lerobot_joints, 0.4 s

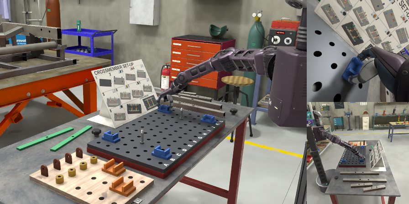R joints 75 73 -113 46 118 -23 -5, 454 -635 43, 0 -1 -100, 87 -49 0, 51, tips 13 7 105, 20 71 105, 6 71 105, -9 35 47, -18 35 43. Torso joints 693. Base. Camera 465 978 588, 3 -95 -31, -100 -4 3
{"j1.pos": 74.6, "j2.pos": 72.5, "j3.pos": -113.2, "j4.pos": 46.2, "j5.pos": 117.6, "j6.pos": -23.0, "j7.pos": -5.0, "grip.pos": 63, "thumb_x.pos": 13.4, "thumb_y.pos": 7.3, "thumb_z.pos": 104.7, "index_x.pos": 19.9, "index_y.pos": 71.0, "index_z.pos": 105.2, "middle_x.pos": 5.8, "middle_y.pos": 70.5, "middle_z.pos": 105.2, "ring_x.pos": -8.8, "ring_y.pos": 35.4, "ring_z.pos": 47.3, "little_x.pos": -18.3, "little_y.pos": 35.0, "little_z.pos": 42.7, "t1.pos": 693.3, "forward.pos": 0.0, "left.pos": 0.0, "turn_left.pos": 0.0}

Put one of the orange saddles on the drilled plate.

{"j1.pos": 76.2, "j2.pos": 73.2, "j3.pos": -113.8, "j4.pos": 47.2, "j5.pos": 115.9, "j6.pos": -23.6, "j7.pos": -3.8, "grip.pos": 73, "thumb_x.pos": 12.2, "thumb_y.pos": 3.3, "thumb_z.pos": 104.7, "index_x.pos": 19.9, "index_y.pos": 74.6, "index_z.pos": 105.2, "middle_x.pos": 5.7, "middle_y.pos": 74.6, "middle_z.pos": 105.3, "ring_x.pos": -8.8, "ring_y.pos": 34.4, "ring_z.pos": 53.8, "little_x.pos": -17.9, "little_y.pos": 33.5, "little_z.pos": 48.0, "t1.pos": 693.4, "forward.pos": 0.1, "left.pos": 0.1, "turn_left.pos": 0.0}
